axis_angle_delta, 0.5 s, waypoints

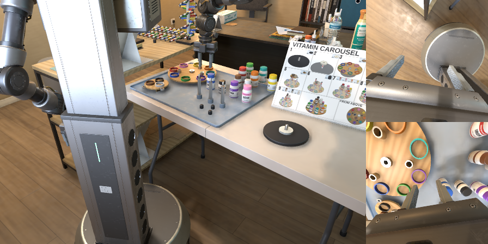R 529 -286 832, 0 0 -100, -26 -97 0, 45. L 95 248 584, 8 -3 -100, -13 -99 1, 110. Base. Camera -934 -457 1373, 84 17 -51, 18 -98 -3

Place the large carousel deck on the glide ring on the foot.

right position: 9.4 7.9 -2.3; rotation: 0.11 -0.98 0.18 0.1
left position: 0.0 0.0 0.0
base: 0.0 0.0 0.0
